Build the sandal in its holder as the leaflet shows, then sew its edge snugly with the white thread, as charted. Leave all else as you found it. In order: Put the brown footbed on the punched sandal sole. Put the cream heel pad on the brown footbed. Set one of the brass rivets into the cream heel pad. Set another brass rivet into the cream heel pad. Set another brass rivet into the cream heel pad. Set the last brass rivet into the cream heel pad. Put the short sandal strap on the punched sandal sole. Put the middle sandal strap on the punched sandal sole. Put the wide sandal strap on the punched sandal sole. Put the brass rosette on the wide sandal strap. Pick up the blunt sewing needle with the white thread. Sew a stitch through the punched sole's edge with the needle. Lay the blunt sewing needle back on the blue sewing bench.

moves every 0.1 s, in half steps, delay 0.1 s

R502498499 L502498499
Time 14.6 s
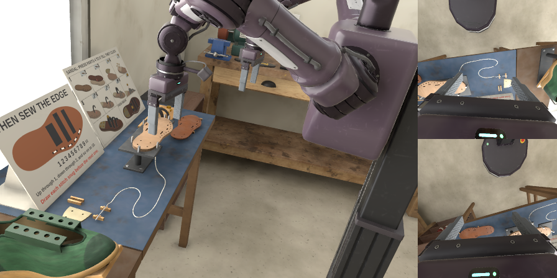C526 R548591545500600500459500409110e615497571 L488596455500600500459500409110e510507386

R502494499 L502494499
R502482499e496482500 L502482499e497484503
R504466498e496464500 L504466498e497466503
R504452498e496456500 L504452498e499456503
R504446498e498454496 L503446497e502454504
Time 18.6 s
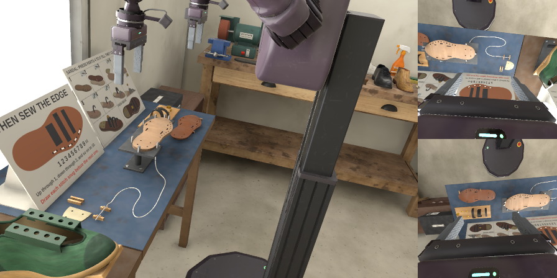C526 R498569576500600500481500402110e557475617 L460574475500600500481500402110e497486413

hold
R499500503
R499500507500498500500
R501498511501496502500
R500498513499494503500
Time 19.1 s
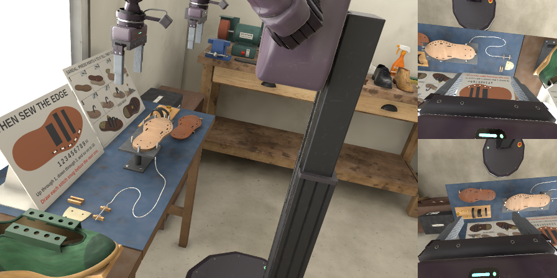C526 R498569577500600500482500402110e557475617 L460574475500600500481500402110e497486413

R499498518500490504500
R498496523500488504500
R499498527500488504500e515500504
R496498530500486504500e517500503
R498500534501484506500e519504507
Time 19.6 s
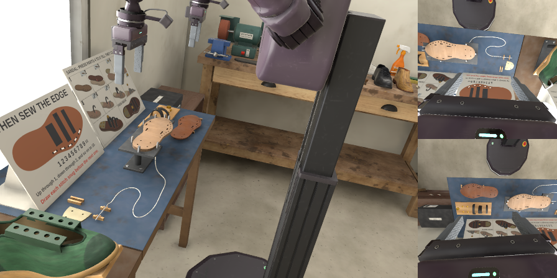C526 R497569583496600499492499400110e562476619 L460574475500600500481500402110e497486413

R499500536501482506500e522508510
R501500539501478506500e522510510
R502502543501476506500e525512511
R502506543502476508500e525512511
R503508545502474508500e526516512
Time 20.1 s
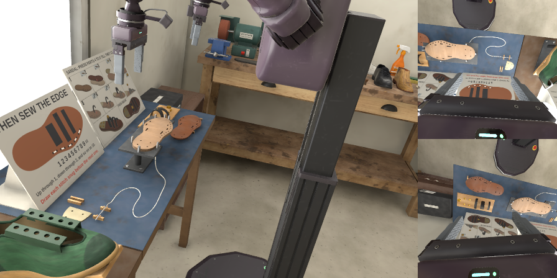C526 R496570594491600498512499401110e570479622 L460574475500600500481500402110e497486413

R505510544502470508500e526520512
R509514542502468508500
R510516541503466507500
R510520540503464507500
R512526536503462507500
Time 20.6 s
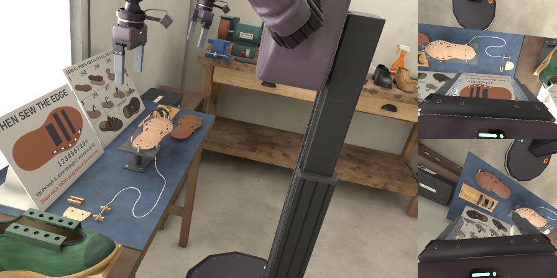C526 R497574607484599495541502409110e579486626 L460574475500600500481500402110e497486413

R512530532503460507500
R513534527504456509500e519538513
R513538523504454509500e520546515
R514542516504452509500e515546513
R513546509504450509500e512546512
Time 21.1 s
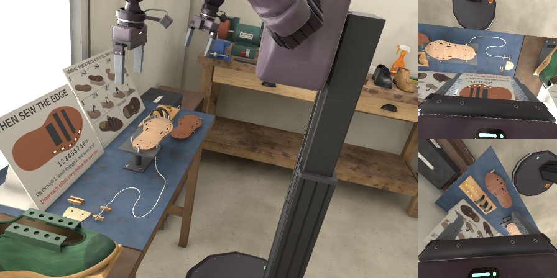C526 R500584615480597490574509433110e586496630 L460574475500600500481500402110e497486413

R510548502506446508500e504552514
R509552496506444508500e497556512
R508554488506442508500e497558512
R507554481507440510500e491556509
R504554476507436510500e492556510
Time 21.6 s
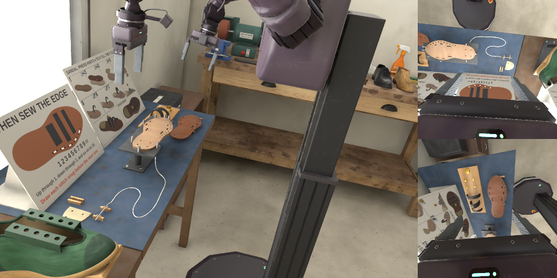C526 R502599614479596483597518481110e588509633 L460574475500600500481500402110e497486413

R502554471508434512500e484556508
R499554465508434512500
R499554461508432512500
R499552459508430512500
R499548459510430511500e469544504
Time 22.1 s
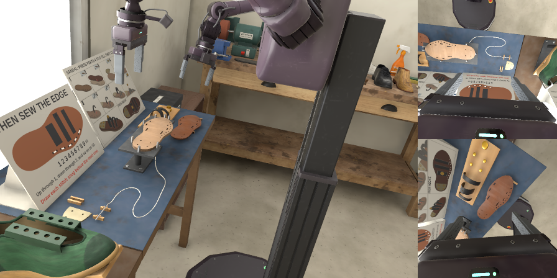C526 R501614606482596477586527543110e584522634 L460574475500600500481500402110e497486413

R499546459510430511500e465536501
R495542456510426513500e462532500
R500542458510428513500e459530497
R499538461510430513500e461526496
R501534464511430510500e456520496
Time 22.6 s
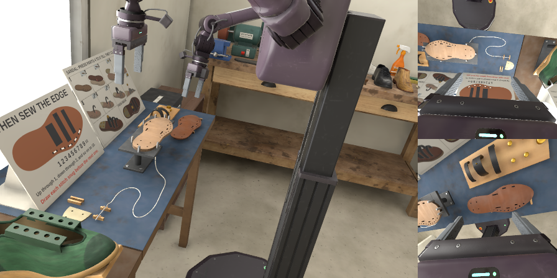C526 R500627595488596475536528589110e575532634 L460574475500600500481500402110e497486413

R501532469511432510500e455518494
R499528474511434510500e457516493
R500528476510434508500e457512493
R500524480512436508500e457506493
R502520486512440508500e461506492
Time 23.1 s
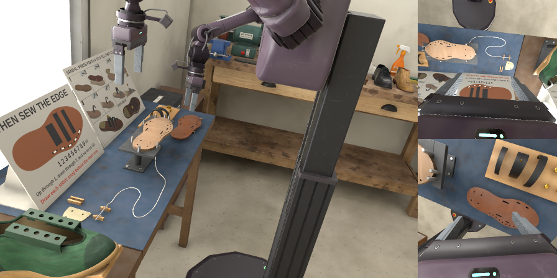C526 R500636588495598480472518594110e564536633 L460574475500600500481500402110e497486413

R502518490511442506500e464502493
R501518493511446504500e463504491
R498514496511450504500e465500492
R500512500511452504500e468494493
R499510503511456504500e470494492
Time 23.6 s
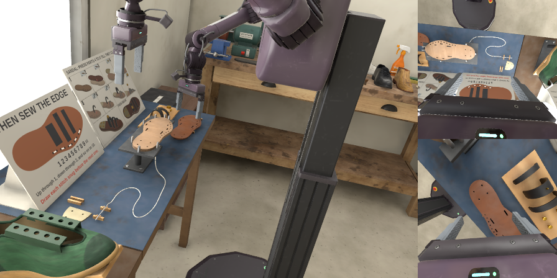C526 R499641586499599488427507568110e555536631 L460574475500600500481500402110e497486413

R501510502510460502500e475496494
R502508504509464500500e474498492
R501504506509470500500e477496493
R499502507507474501500
R500502504504478500500
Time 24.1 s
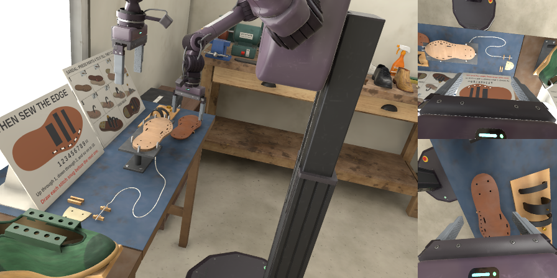C526 R499643587500600497408501539110e549535629 L460574475500600500481500402110e497486413

R502502504504482500500
R502502504504488500500e484494494
R501500502503492501500
hold
hold
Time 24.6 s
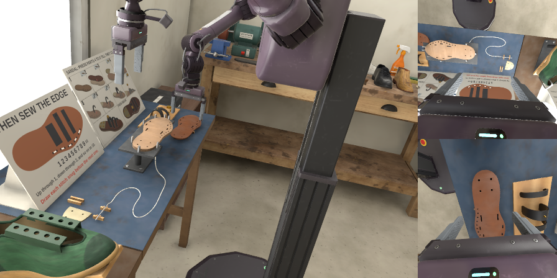C526 R499644589500600500404500526110e546533629 L460574475500600500481500402110e497486413

hold
hold
hold
R504498498
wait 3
R502522499500500500488
R501546497500500500482
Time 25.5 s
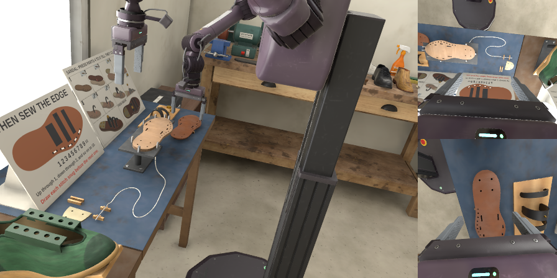C526 R499644588500600500404500526110e547533629 L460574475500600500481500402110e497486413

R501550497
R502544499
R502538499500500500500
R502532499
R502518499
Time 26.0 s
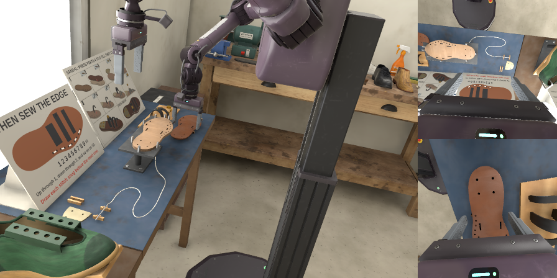C526 R499657588500600500404500526092e543539626 L460574475500600500481500402110e497486413

hold
hold
R501498497500500500485
hold
hold
hold
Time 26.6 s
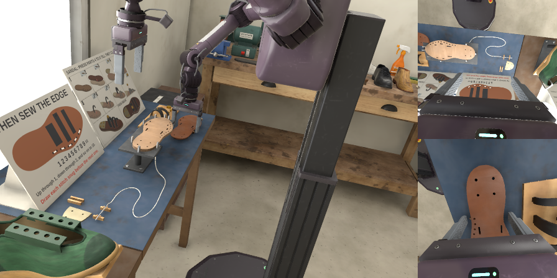C526 R499659588500600500404500526090e542541625 L460574475500600500481500402110e497486413

R502498499500500500485
hold
hold
hold
R502494499 L502502495500502500500
R502474499 L498520481500514500500
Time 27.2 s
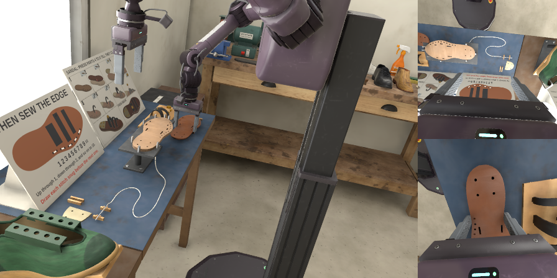C526 R499659588500600500404500526073e542541625 L460574475500600500481500402110e497486413

R502450495 L492538464500526500500
R500424485 L488548455500532500500
R497410475502498499500 L486550451500536500500
R493408461 L488550450501536502500
R490414445500498500500 L489550452501536502500
